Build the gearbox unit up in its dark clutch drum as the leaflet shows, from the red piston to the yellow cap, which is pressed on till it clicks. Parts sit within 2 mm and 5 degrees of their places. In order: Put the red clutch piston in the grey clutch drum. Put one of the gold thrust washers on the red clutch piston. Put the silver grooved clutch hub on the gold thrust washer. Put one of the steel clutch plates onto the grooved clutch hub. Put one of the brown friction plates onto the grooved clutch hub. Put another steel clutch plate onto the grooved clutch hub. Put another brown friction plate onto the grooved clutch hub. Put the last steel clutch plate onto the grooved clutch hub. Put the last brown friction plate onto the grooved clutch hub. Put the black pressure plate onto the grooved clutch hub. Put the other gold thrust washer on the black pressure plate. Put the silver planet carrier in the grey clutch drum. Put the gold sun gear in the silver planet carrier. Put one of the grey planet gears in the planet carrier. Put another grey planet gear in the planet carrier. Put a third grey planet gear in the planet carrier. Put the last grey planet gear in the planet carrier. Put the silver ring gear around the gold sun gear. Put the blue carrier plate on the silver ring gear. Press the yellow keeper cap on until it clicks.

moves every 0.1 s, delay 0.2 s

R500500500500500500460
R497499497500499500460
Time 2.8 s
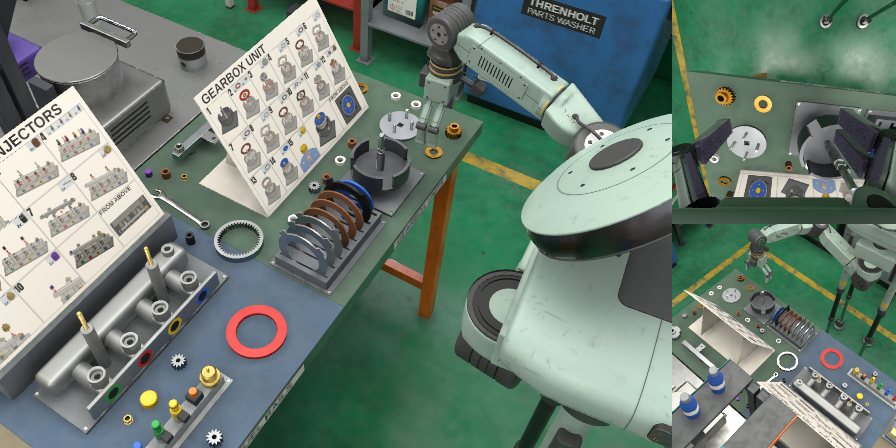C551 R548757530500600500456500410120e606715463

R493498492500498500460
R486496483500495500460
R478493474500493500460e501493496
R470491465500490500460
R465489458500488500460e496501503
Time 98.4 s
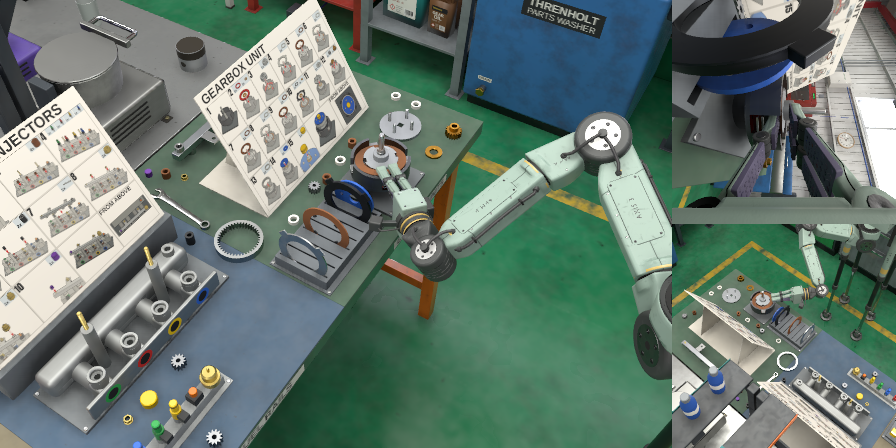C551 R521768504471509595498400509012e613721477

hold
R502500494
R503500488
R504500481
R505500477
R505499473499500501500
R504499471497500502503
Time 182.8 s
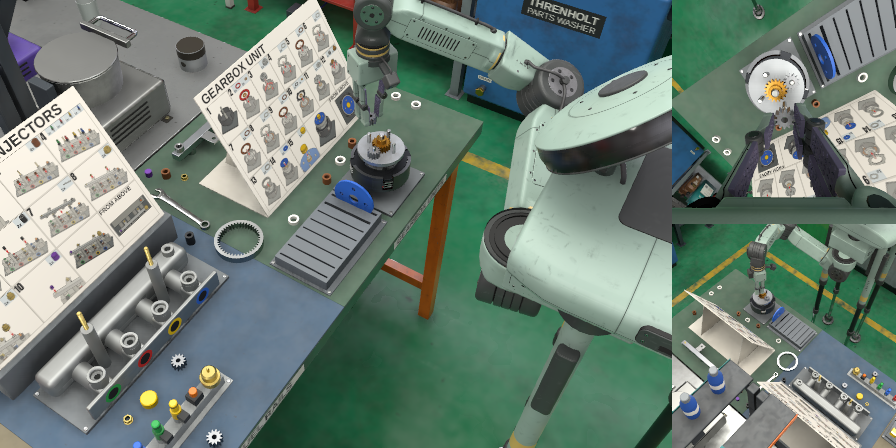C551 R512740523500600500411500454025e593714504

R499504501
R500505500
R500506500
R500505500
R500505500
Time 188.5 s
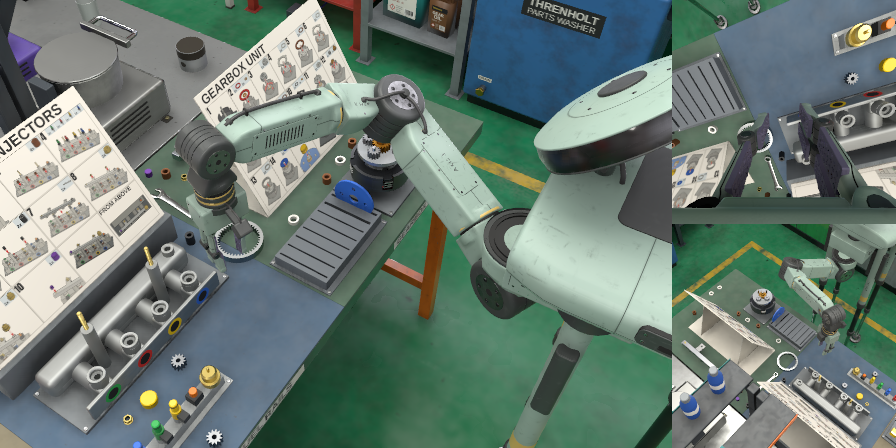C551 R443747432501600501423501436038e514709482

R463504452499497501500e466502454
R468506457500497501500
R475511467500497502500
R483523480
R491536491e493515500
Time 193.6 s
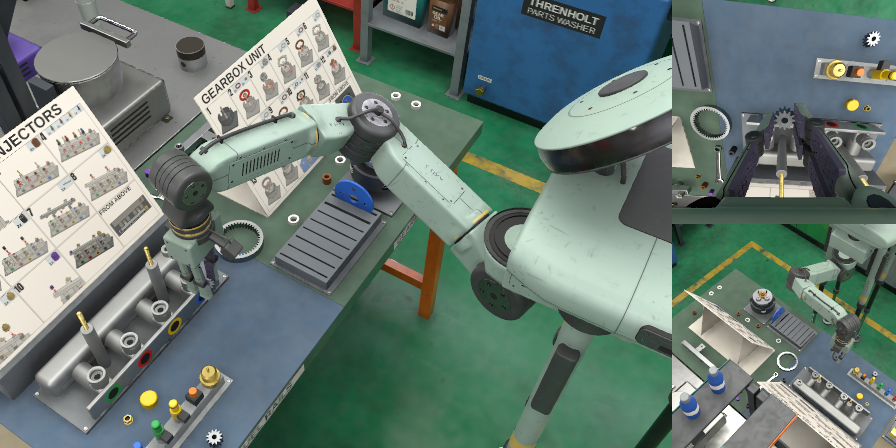C551 R443747428499600500455500410025e512711482

R542496546500494498500e543506535
R541496546500494499500e545508532
R541497546500494499500e545510528
R541496546500494499500e548508524
R541496546500494499500e555498518
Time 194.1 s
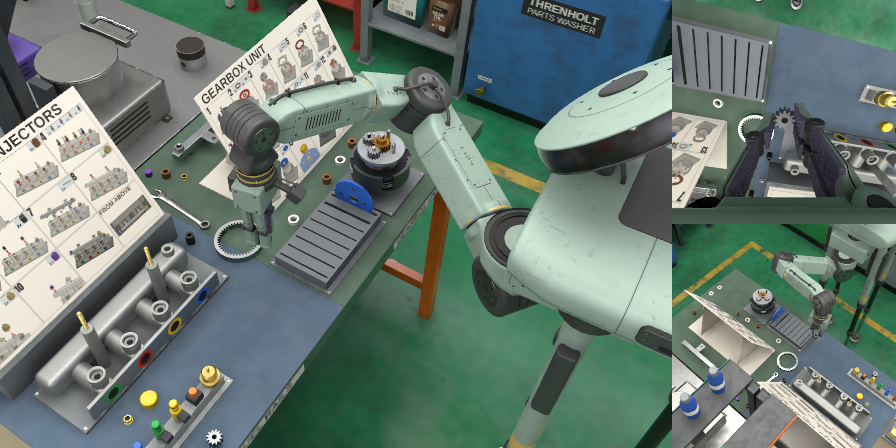C551 R467745453499600500466500406025e537714501

R542496547500494499500e558496514
R542495547500493499500e559495509
R542496547500493499500e558498505
R542496547501494499500e557496499
R542496547501494499500e554499497
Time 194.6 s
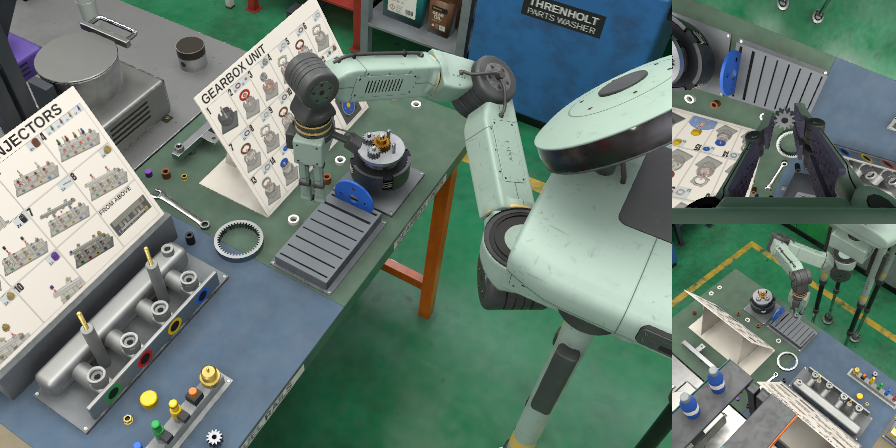C551 R490742478500600500478500402025e569714508

R541495546500494499500e551498493
R541496546500494500500e550494488
R542496546500494500500e546497487
R539496543500494499500e535503490
R532501536501495499500e528499489
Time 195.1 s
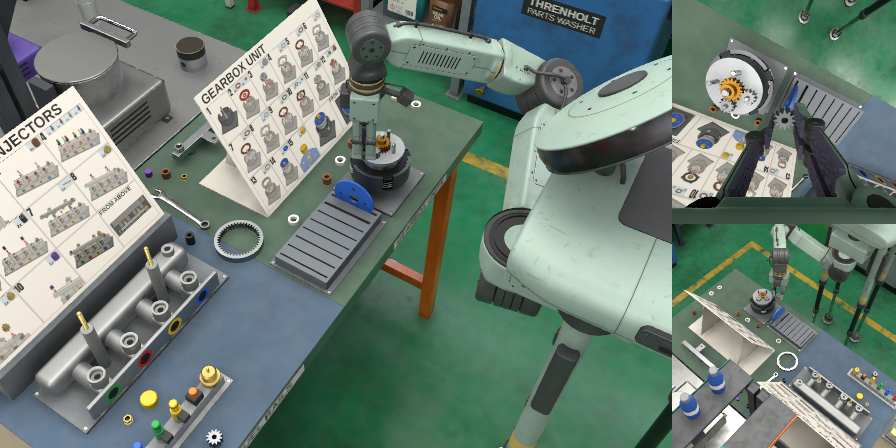C551 R513740503499600500489500401025e597713503

R524507528501497500500e523498490
R513511515501498500500e513502495
R505513506
R500508502
hold
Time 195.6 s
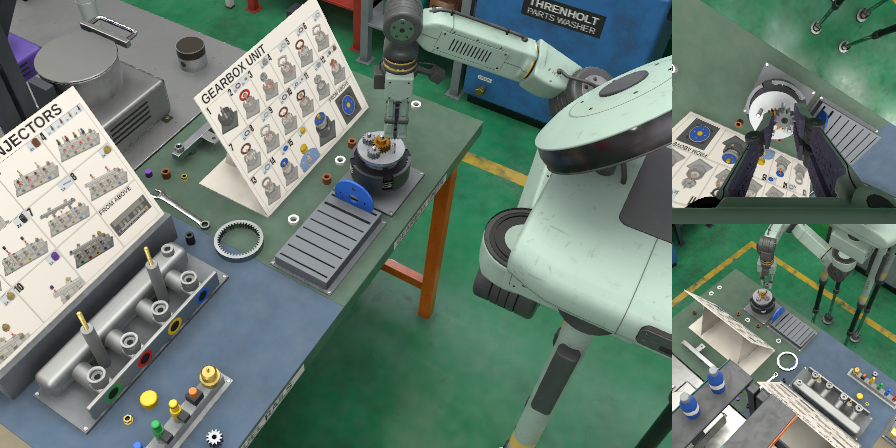C551 R524744515500600500495500400025e607714499

R500500500
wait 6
R500501500
R500502500499498500500
R500504500
R499505500500499500500
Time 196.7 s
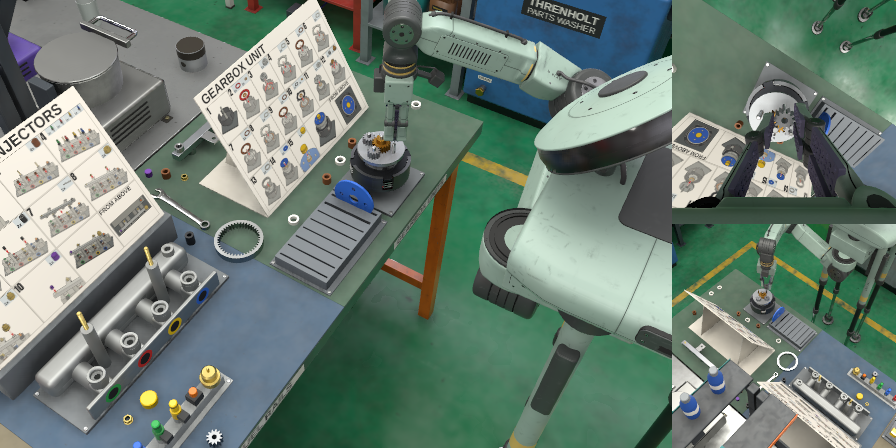C551 R524745515500600500496500400025e608715499

R499505500
R500505500
R501506500
R500506500
R500505500
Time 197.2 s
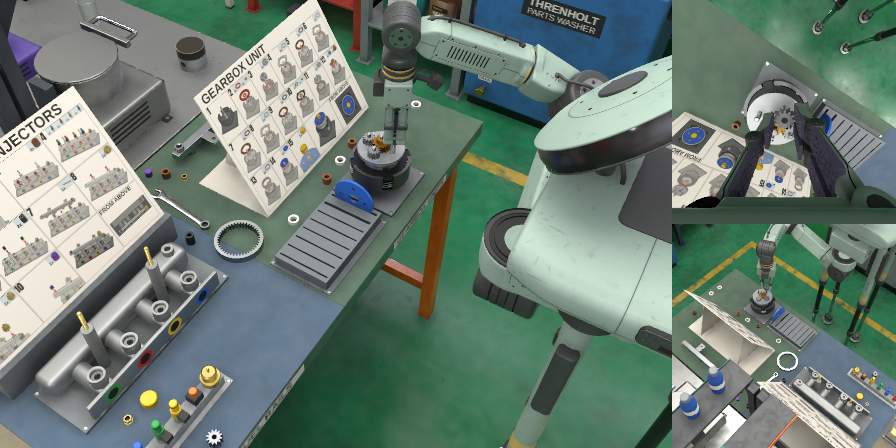C551 R524748515500600500497500400025e608717500

R500505500
R500505500
R500506500
R500506500
R500506500
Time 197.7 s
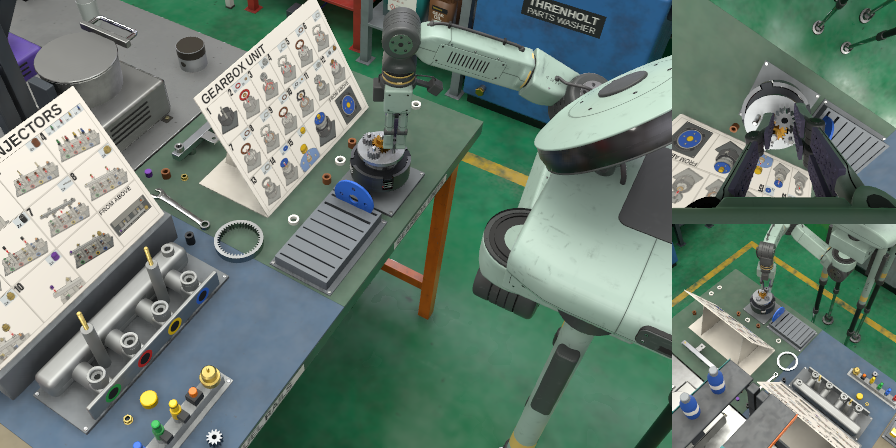C551 R524750515500600500497500400025e608718500

R500505500e502499499
R500504500
R500503500
hold
hold
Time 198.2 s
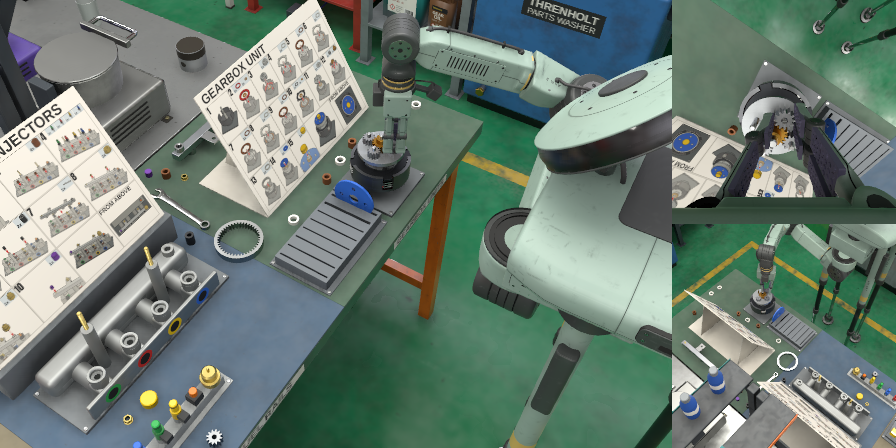C551 R524753515500600500497500400025e609719500

hold
R500500500500500500510
R500500500500500500507
hold
hold
hold
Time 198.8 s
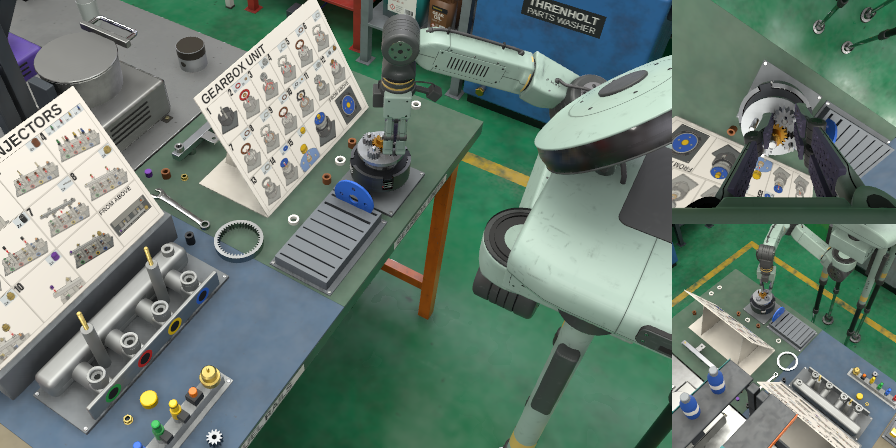C551 R524754515500600500497500400032e609719500

hold
R500493500
R500485499
R498476496
R495471491500500500506e492482496
R490477481500501500500e489481496
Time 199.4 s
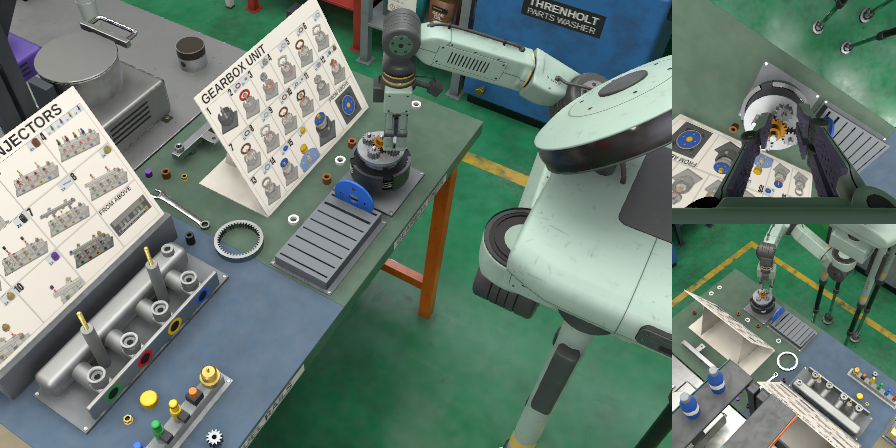C551 R524749515500600500497500400032e609718500

R483487469500502499500e487484498
R476496457500502500500e480491504
R473501450500502500500e475495507
R472503446500503500500e470494507
R471504446499503500500e468489504
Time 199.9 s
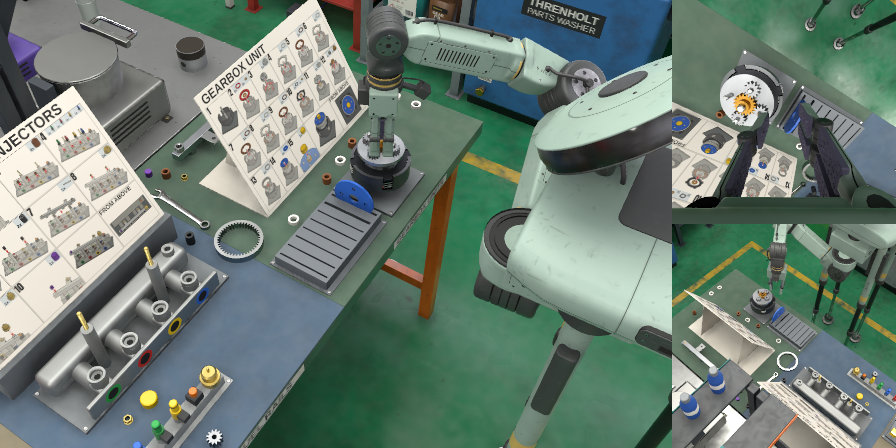C551 R513741496500600500494500400038e599709501

R471504447499503500500e461494506
R471503446499503500500e456495506
R471504446499503501500e451499505
R471504446499503501500e447500502
R471504447499502501500e442503499
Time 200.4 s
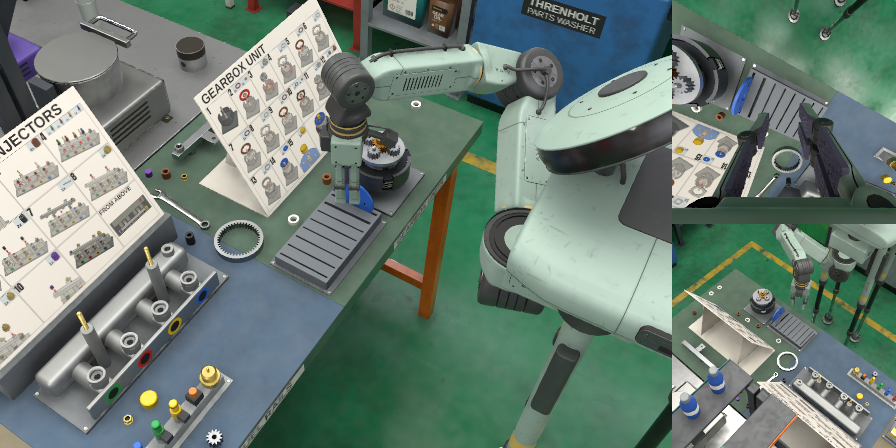C551 R499743470501600500489501401038e581706503

R471503447499502500500e438505495
R471503447499503500500e440502489
R470503445500503501500e439502483
R470503445500503501500e441501478
R471504447499503501500e444505474
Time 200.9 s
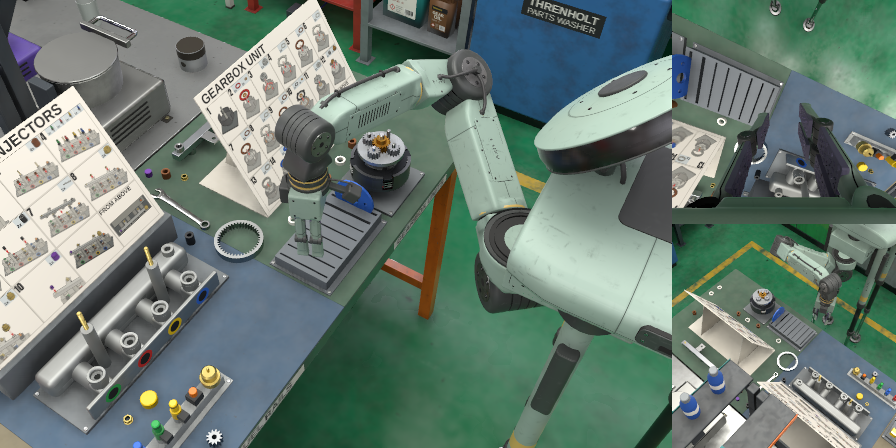C551 R481745437501600501483501401038e543706499

R471504447499503501500e445506470
R471504446499503501500e451500464
R470503446e455500460
R470503447500503501500e455508458
R471504447500503501500
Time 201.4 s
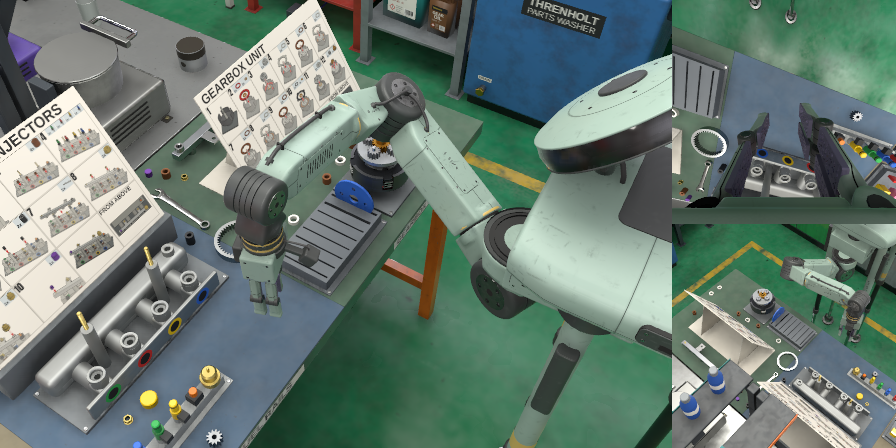C551 R465746408501600500478500402038e514706481

R471504447499503501500
R470503447499503501500
R471504448500503501500e476500448
R476508457e483501457
R481512466499501501500e487506468
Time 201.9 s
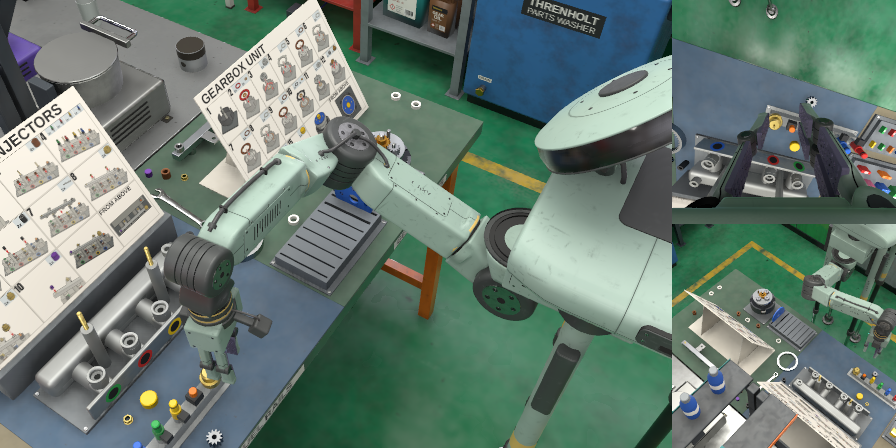C551 R449748379501600501473501404038e495708454

R488525481499501501500e490513486
R493538492e492517499
R497545499e494519508
R499543500e495519509
R499531501e497514507
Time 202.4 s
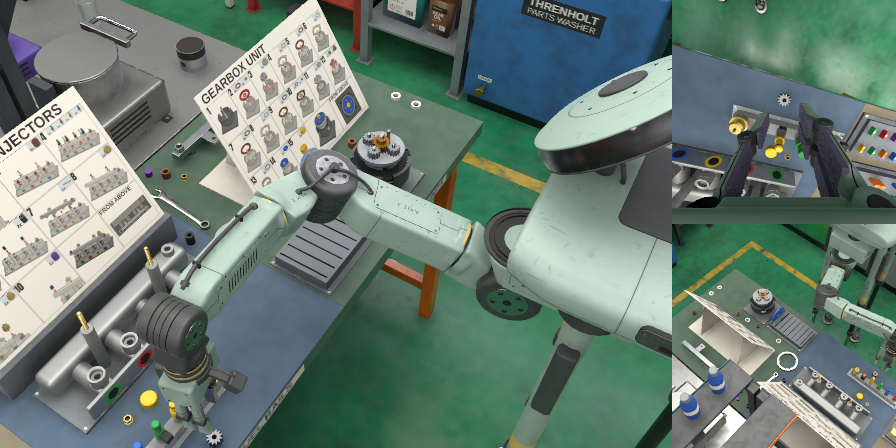C551 R443764369501600500471501404038e489715446

R500519501
R500508500
hold
R500500500
hold
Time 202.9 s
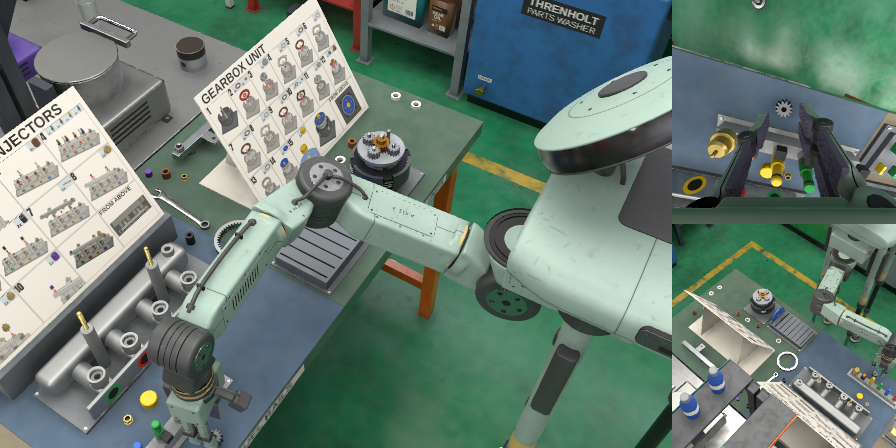C551 R443773369500600500471500404038e488720448

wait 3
R500503500500498500500
R500506500500495500500
R501510500500491500500
R501513501500489500500
R500513501500491501500
R500512500500495500500
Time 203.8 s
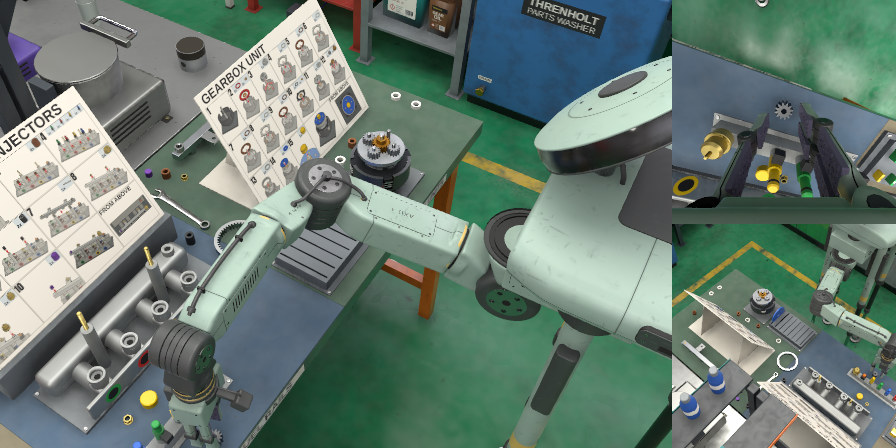C551 R443777369500600500481500402038e487723448

R501510500500498500500
R500508500
hold
R500501500
R500500500500500500462
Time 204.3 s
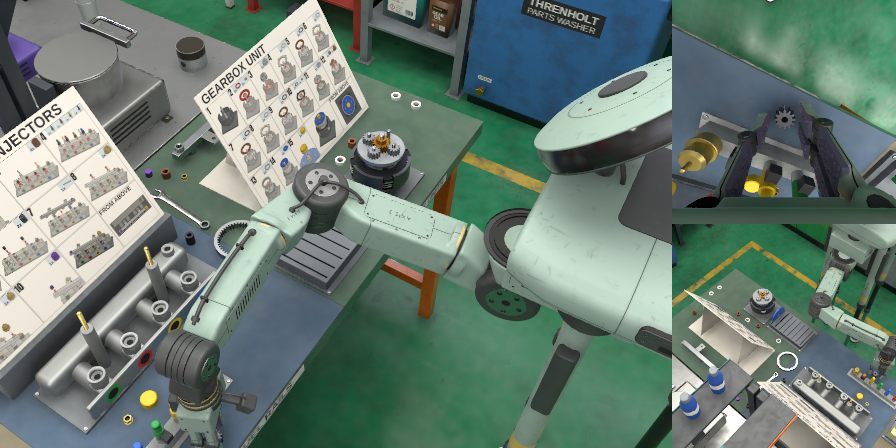C551 R443782370500600500488500401038e487725449

hold
hold
hold
hold
hold
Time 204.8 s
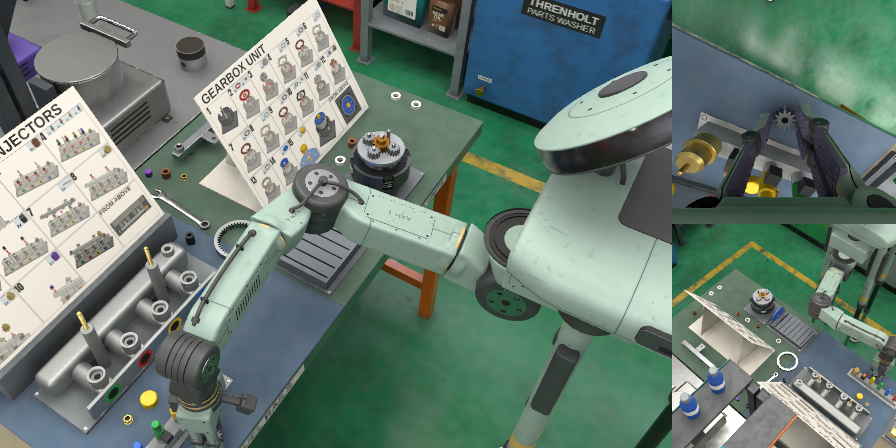C551 R443782370500600500488500401026e487725449

hold
hold
hold
hold
R500494500e501494499
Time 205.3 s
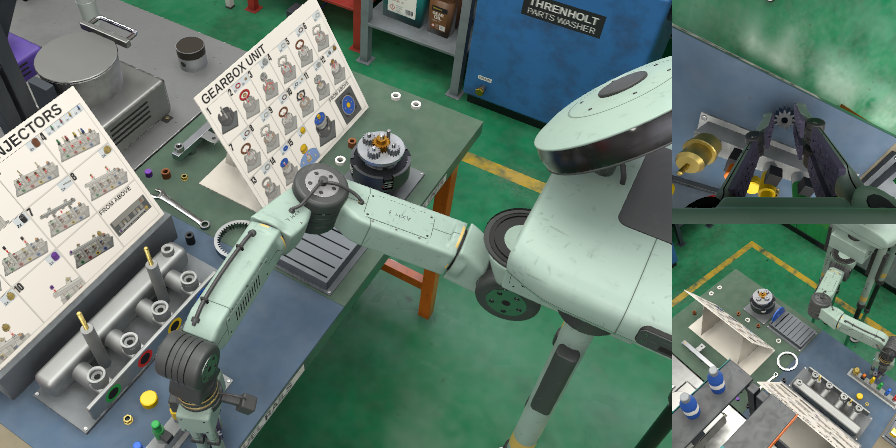C551 R443782370500600500488500401025e487725449

R500485500e502490498
R500471500e503487497
R500459500e505481495
R500449500e506476492
R502445502500499500500e507476492
R506456510500497500500e509481503
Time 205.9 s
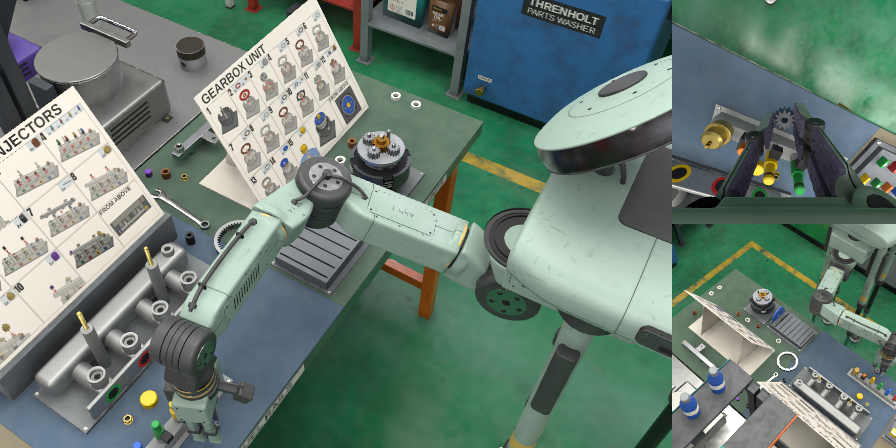C551 R443771370500600500488500401025e488719448

R510469520500495500500e510486514
R516481534500492499500e514492531
R521491547501488499500e518498544
R525496553500487499500e522503550
R527497556500486499500e526506551
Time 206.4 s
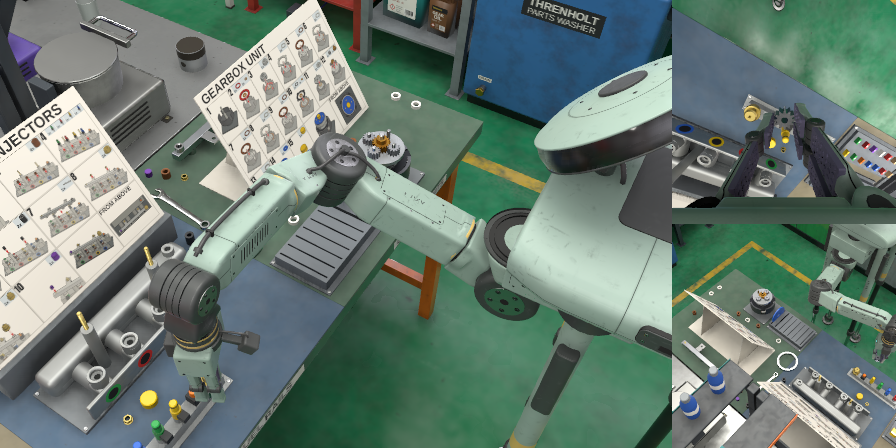C551 R449749381499600499498499400025e496710459

R527496556501486499500e528509548
R527496555501486499500e530510545
R527497555501486499500e532513543
R526497556501486499500e540506541
R526497556500486499500e547501538
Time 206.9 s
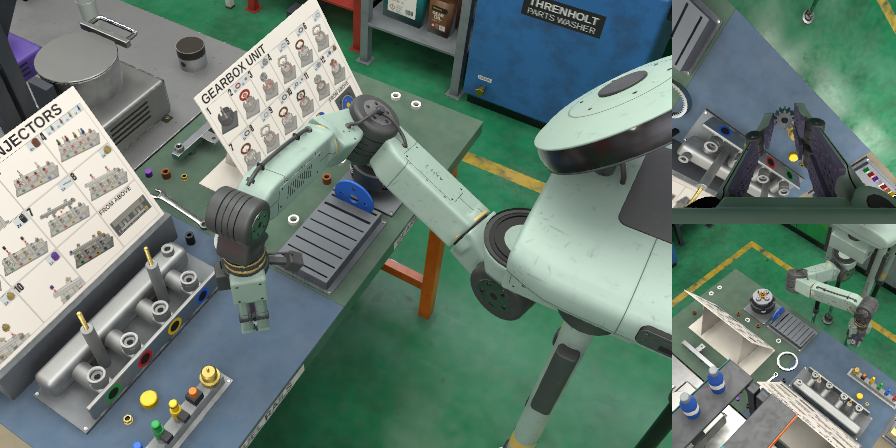C551 R464747411499600499524500403025e513715486

R527496556500485499500e552499534
R527496555501486499500e552500529
R527497556501486499500e557497525
R527497556500486499500e562493519
R527496555500486499500e558498515
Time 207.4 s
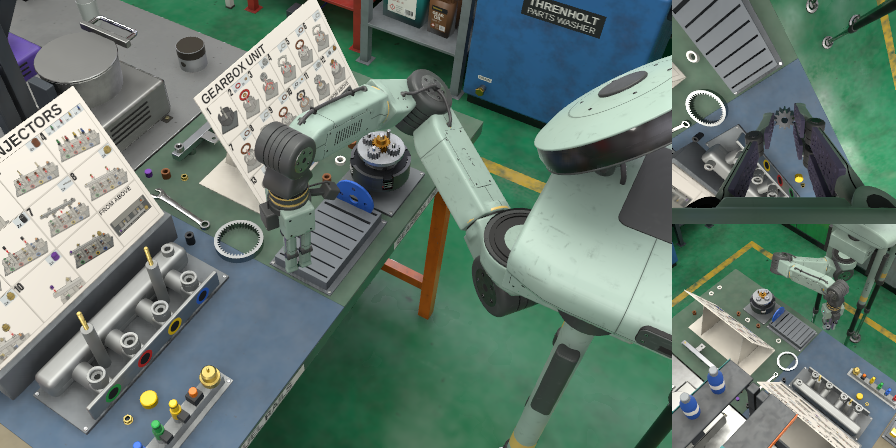C551 R479745441499600500549500413025e542715503

R526496555501486500500e555499510
R526497555501486500500e556495504
R527496556501486499500e553497501
R527496555500486499500e548498497
R527496557500486500500e547496494
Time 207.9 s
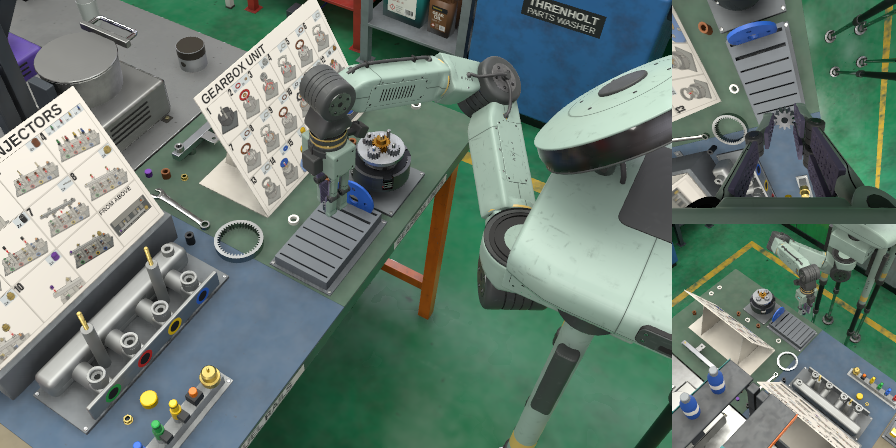C551 R495743471499600499571500429025e574714508

R526496555501486500500e541495492
R526496556501486500500e535498492
R526497556501486500500e529500492
R526497554501486500500e523500493
R525497552501487499500e519497493
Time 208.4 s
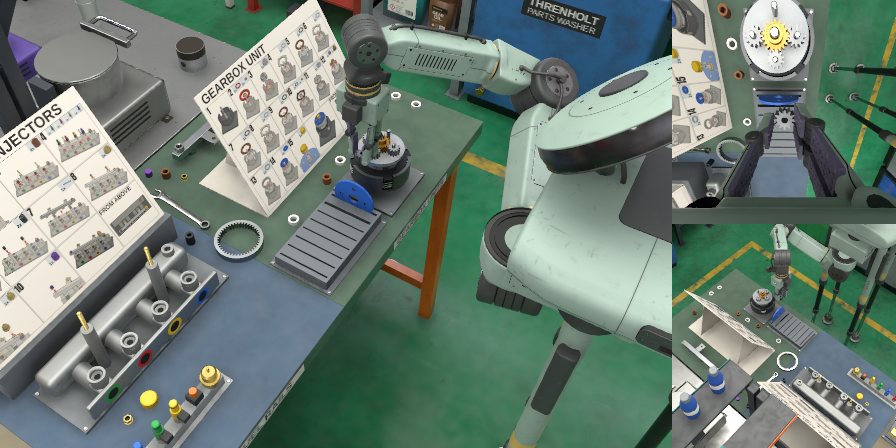C551 R510740502500600499587500451025e595713504

R520502542501489500500e514495493
R515507533501492500500e510500496
R509511519501495500500
R503513507
R500509501
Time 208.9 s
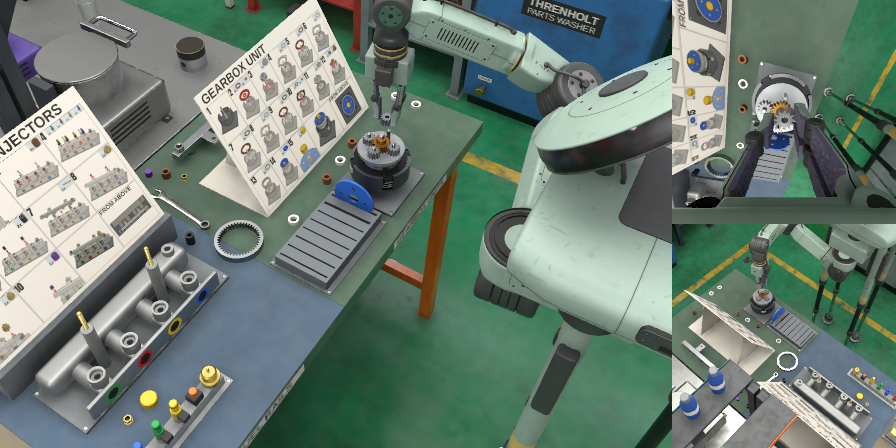C551 R521742524500600499595500469025e602714501

hold
hold
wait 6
R500500501500499500500
R500501501500498500500
R500503500500497500500
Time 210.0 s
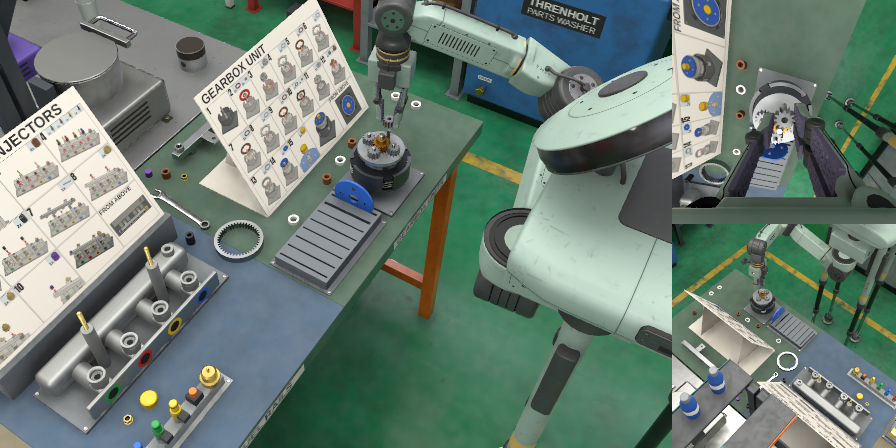C551 R522745525500600500595500470025e603715502

R500505500
R500506500
R500506500
R500506500
R500505500
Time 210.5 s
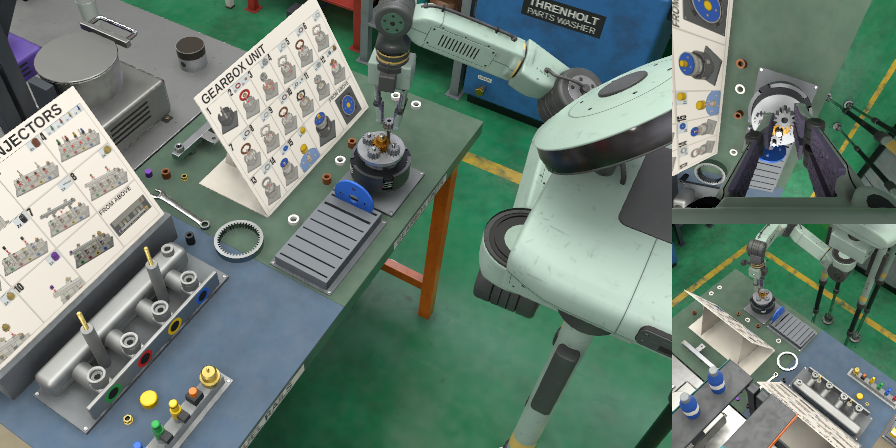C551 R522747525500600500596500473025e603717502

R500505500
R500506500
R500506500e502500499
R500505500
R500505500
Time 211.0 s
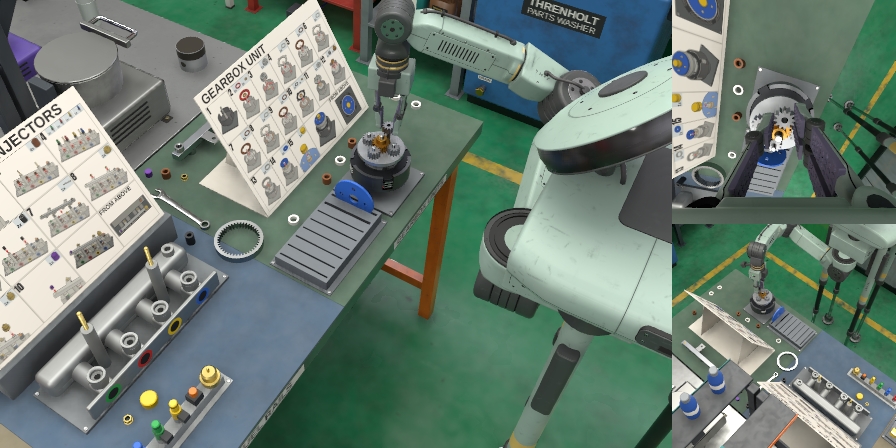C551 R522750525500600500596500473025e604719502

R500505500
R500505500
R500504500
R500503500
R500502500
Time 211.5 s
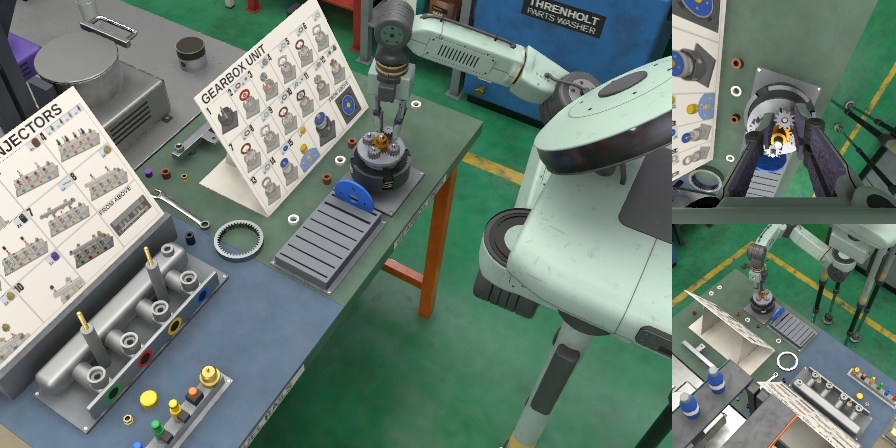C551 R522753525500600500596500473025e605720503

hold
hold
hold
R500500500500500500510
R500500500500500500507
hold
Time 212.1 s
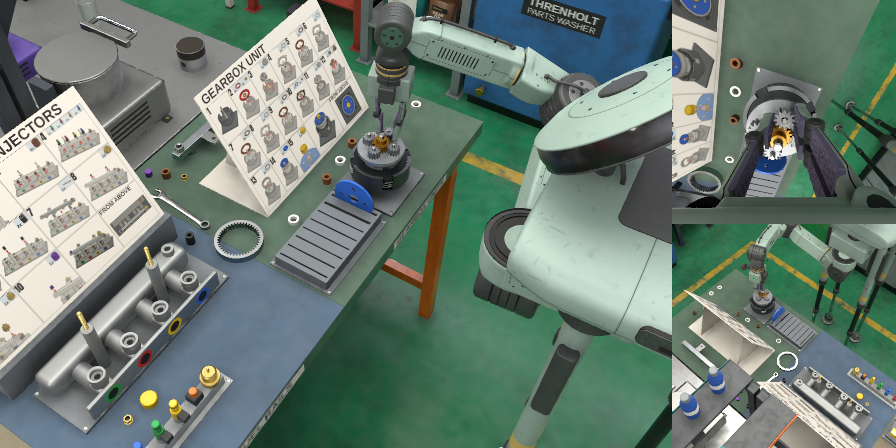C551 R522754525500600500596500473025e605720503

hold
hold
hold
R500493500
R499485500
R496476498500501500500e493484497
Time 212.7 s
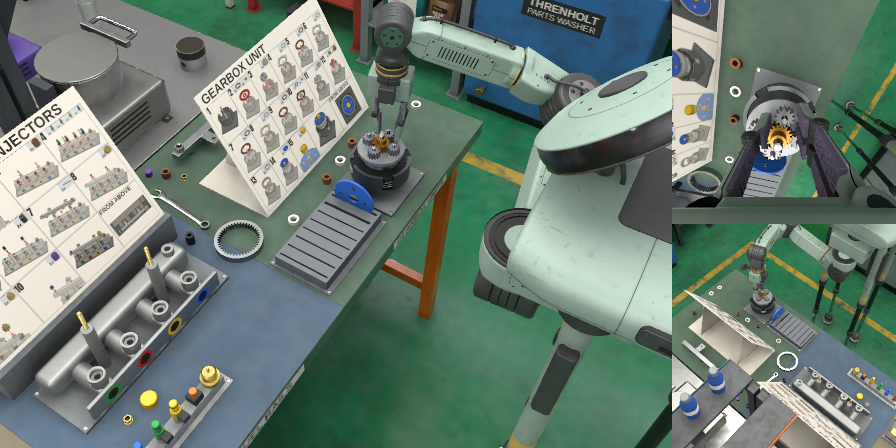C551 R522753525500600500596500473032e604720503

R492472495500503500540
R482481488500507500540
R471495481500511500540
R460505474500514500540e472487503
R454511470500517500540e466486502
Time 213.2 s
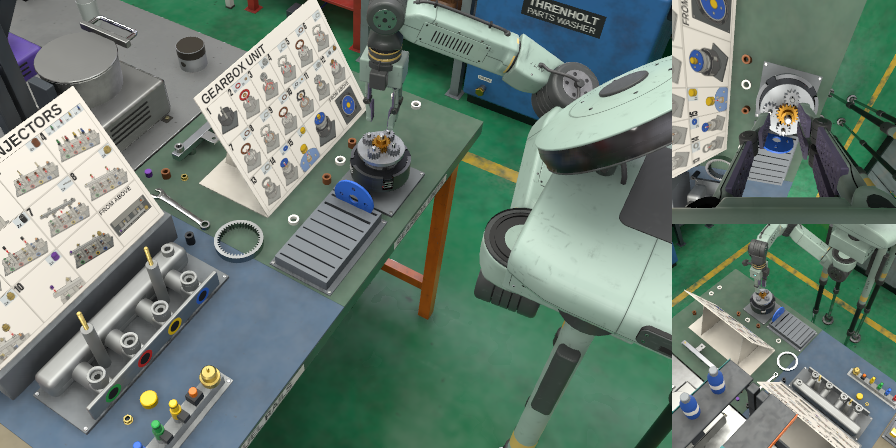C551 R514743520500600500593500464042e597713503

R451514468500518500540e462488502
R449515467500518500540e459493503
R450515467500518501540e454505507
R450515467500518501539
R449515467500519501500e449506501
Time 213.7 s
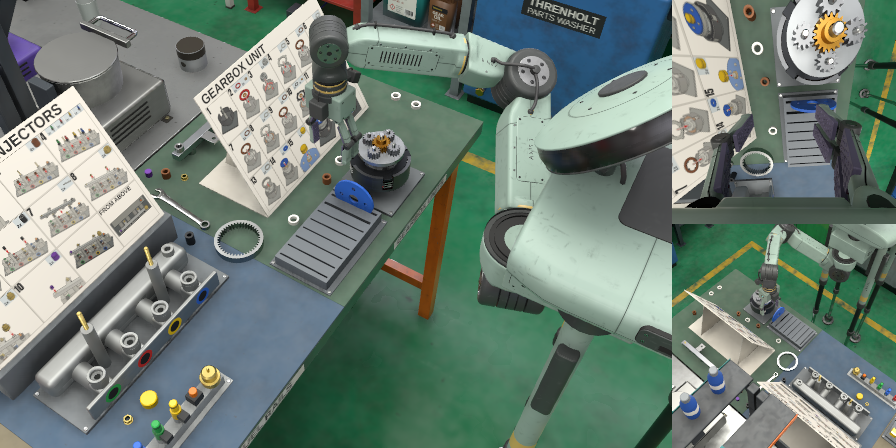C551 R487750503501600500576499435086e575708505

R450514467500518501500e448510499
R449515466500518501500
R450516468500518501500
R453518470500517501500
R455524471500516501500e456506485
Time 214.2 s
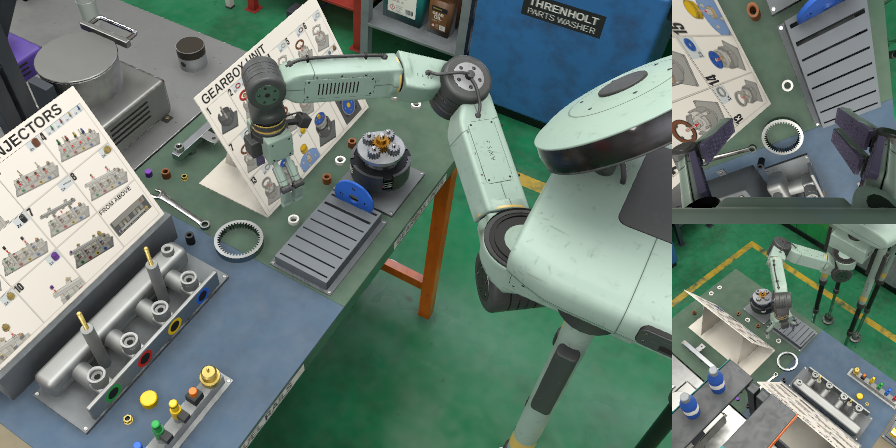C551 R459758486501600500549499413116e546712503

R466532479500512501500e468508489
R480535488501507501500
R491529495500503501500
R498519499500501501500
R500509500
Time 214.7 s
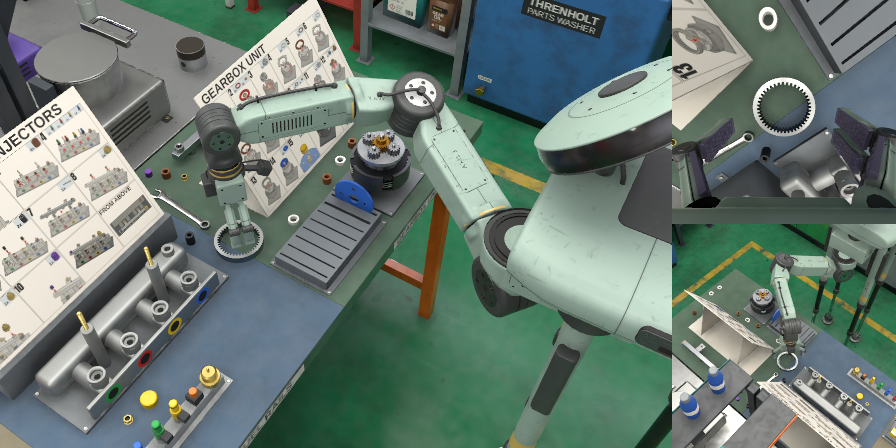C551 R443774476501600500531500405116e530718499

hold
R500500501
hold
hold
hold
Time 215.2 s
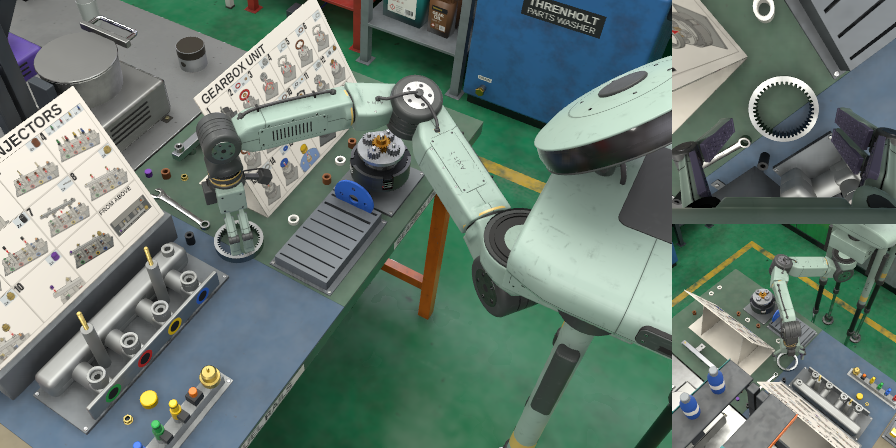C551 R443776476500600500531500405116e530719500

R500505500
R500510501
R501515501
R501517501e502505503
R500515501
R500511500
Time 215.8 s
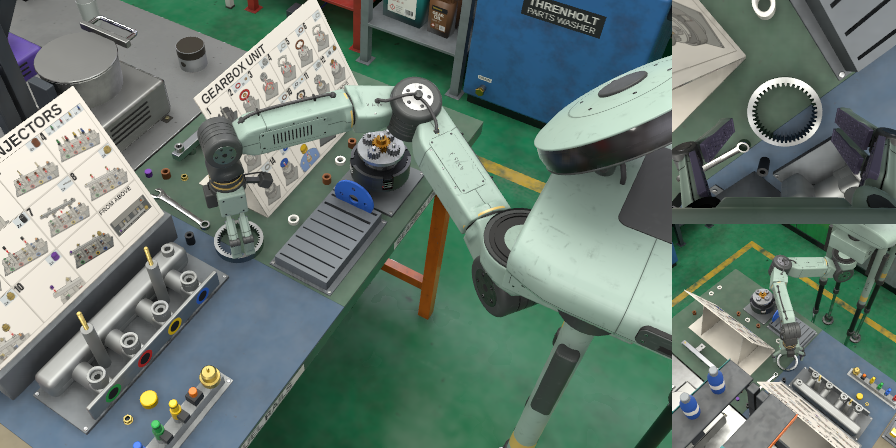C551 R444781476500600500531500405116e531721501

R500509500
R500507500
R500505500
hold
hold
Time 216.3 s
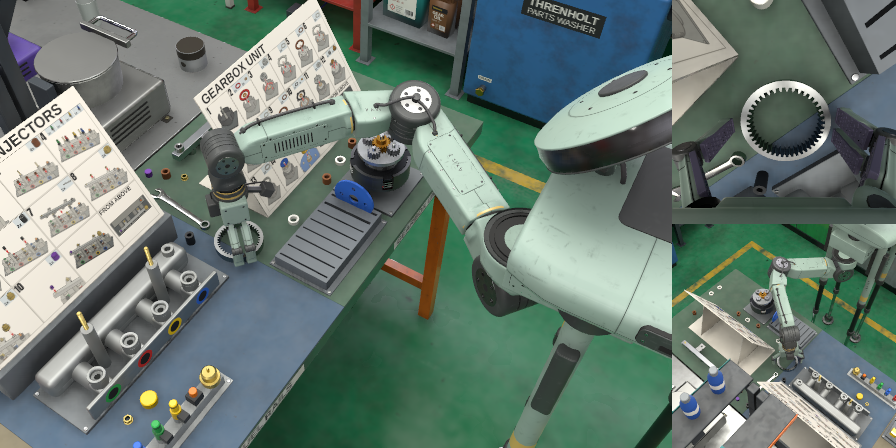C551 R444787476500600500531500405116e530724501

R500499500500499500460
R500499500500499500460
R500500500500500500460
R500500500500500500460
R500500500500500500460
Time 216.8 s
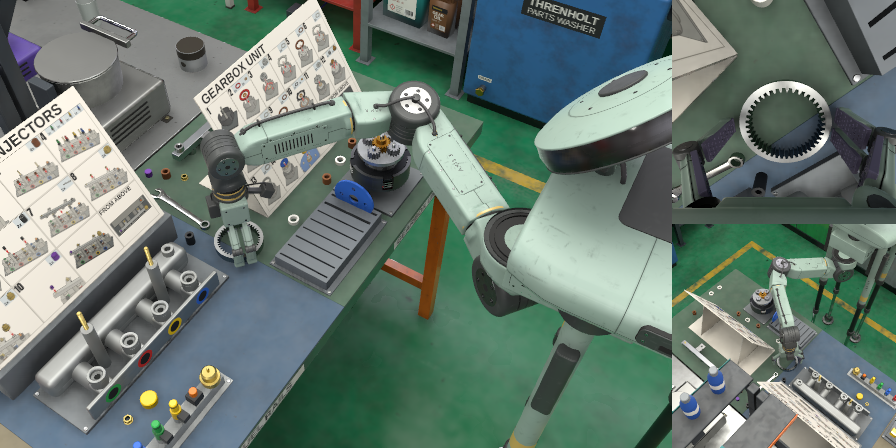C551 R444787476500600500532500405109e530724501

R500500500500500500490
R500500500500500500490
R500500500500500500490
hold
hold
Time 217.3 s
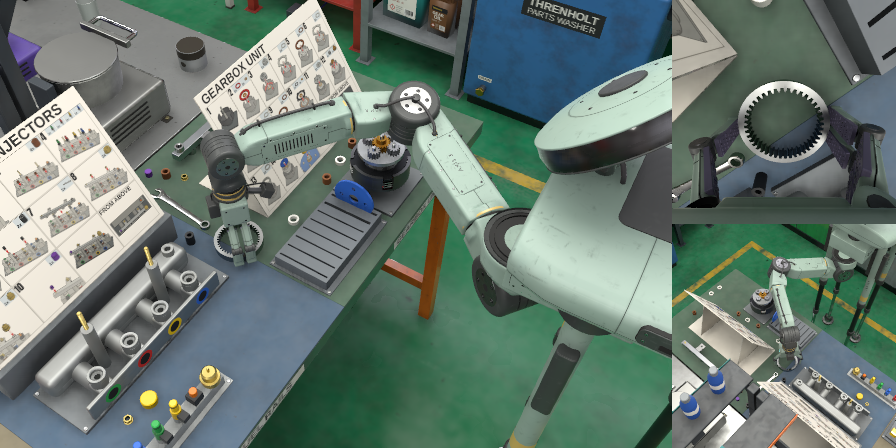C551 R444787476500600500532500405101e530724501

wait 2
R500494500
R500485500
R503470501e504483496
R507457503e510479497
R518451509e520478501
R530454514500501500500e528490509
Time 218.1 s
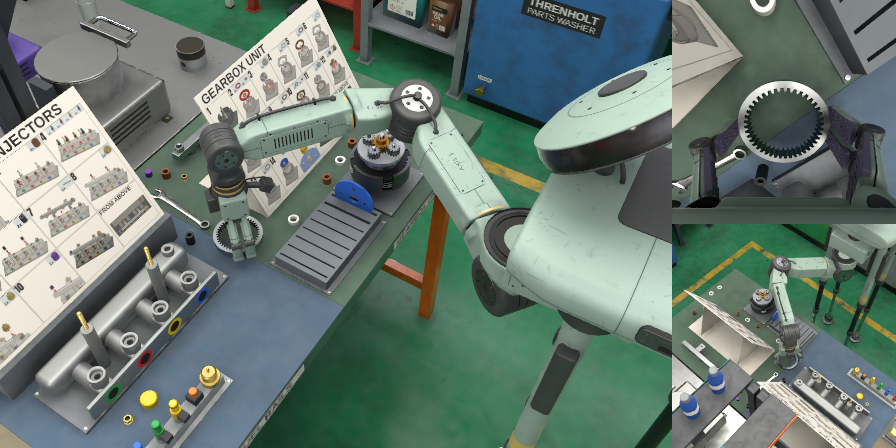C551 R444778477500600500532500405101e533718500

R538457518
R542458520
R543460520499501499500
R544462522e540486503
R546465524500501499500e543487501
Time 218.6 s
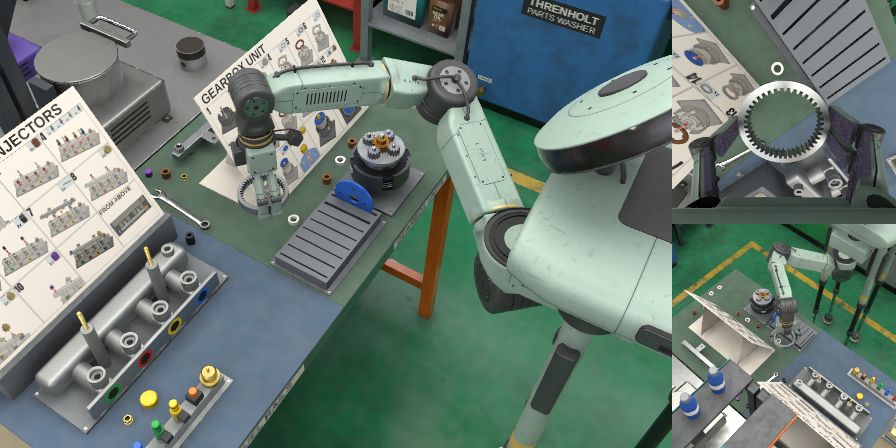C551 R463754485499600500531500405101e552711504

R547471525e542492501
R549478529e544497501
R552486533500501499500e548500500
R552497535e550503498
R550506535e548508497
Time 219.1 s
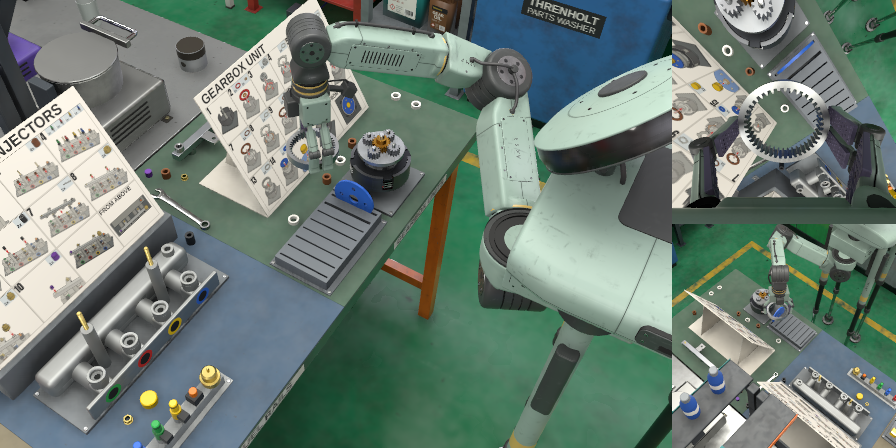C551 R486739497499600500530500405101e571708505

R547512535500501499500e543514498
R541515532e536517498
R530521523e528518499
R519526514e520516500
R509523507e513506498
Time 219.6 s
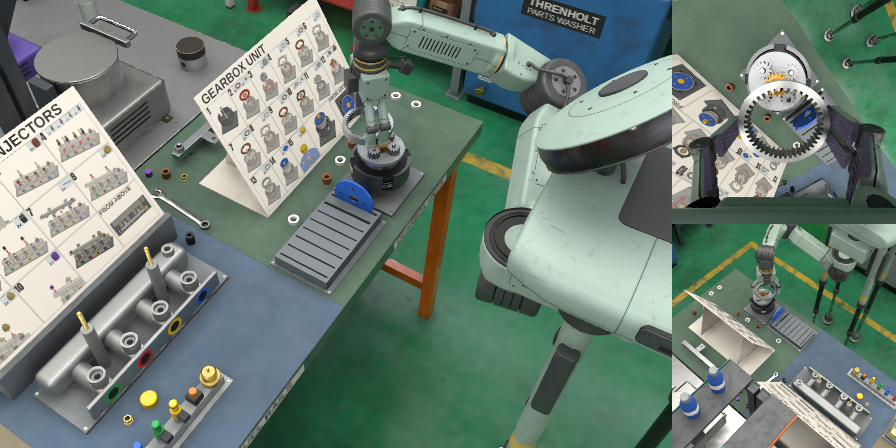C551 R512742515500600500529500404101e596714503

R503517503e507501498
R500508500e503501499
Re501501500
hold
hold
